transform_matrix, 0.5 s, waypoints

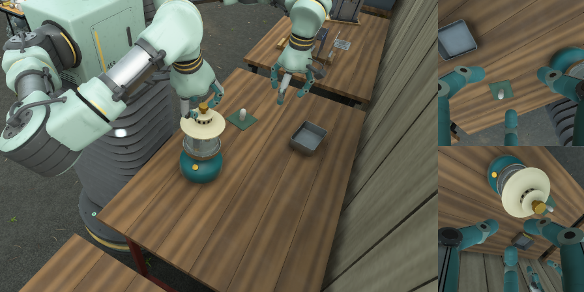R 448 -108 358, -1 35 -94, -3 93 35, 38, tips 0 -27 147, 23 13 147, -23 13 147. L 601 139 302, 0 0 -100, 0 -100 0, 73, tips 0 44 146, 39 -22 146, -39 -22 147. Base. Camera 707 -574 790, -26 63 -73, 88 46 7
right matrix: -0.999 -0.033 -0.012 0.448 -0.035 0.935 0.354 -0.108 0.000 0.354 -0.935 0.358; gripper: 0.038; thumb: 0.000 -0.027 0.147; index: 0.023 0.013 0.147; middle: -0.023 0.013 0.147
left matrix: 1.000 0.000 -0.002 0.601 0.000 -1.000 0.002 0.139 -0.002 -0.002 -1.000 0.302; gripper: 0.073; thumb: 0.000 0.044 0.146; index: 0.039 -0.022 0.146; middle: -0.039 -0.022 0.147
base: 0.000 0.000 0.000

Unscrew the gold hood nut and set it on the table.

right matrix: -0.986 0.166 -0.005 0.411 0.166 0.986 0.001 -0.022 0.005 0.000 -1.000 0.382; gripper: 0.037; index: 0.023 0.014 0.147; middle: -0.023 0.014 0.147
left matrix: 1.000 0.000 -0.002 0.601 0.000 -1.000 0.001 0.139 -0.002 -0.001 -1.000 0.302; thumb: 0.000 0.045 0.146; middle: -0.039 -0.022 0.146
